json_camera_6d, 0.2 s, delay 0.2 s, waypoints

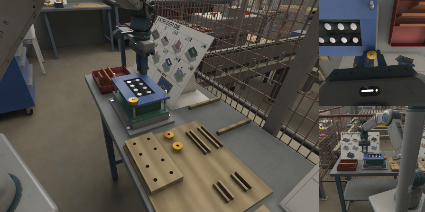R -69 -143 746, -4 82 57, -55 -50 67, 27. Base. Camera 427, 3 -82 -57
{"arm": {"position": [-0.069, -0.143, 0.746], "rotation": [-0.835, 0.287, -0.469, -0.548, -0.498, 0.672], "gripper": 0.027}, "base": [0.000, 0.000, 0.000]}

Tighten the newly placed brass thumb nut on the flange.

{"arm": {"position": [-0.068, -0.143, 0.747], "rotation": [-0.991, 0.042, -0.127, -0.128, -0.575, 0.808], "gripper": 0.018}, "base": [0.000, 0.000, -0.001]}
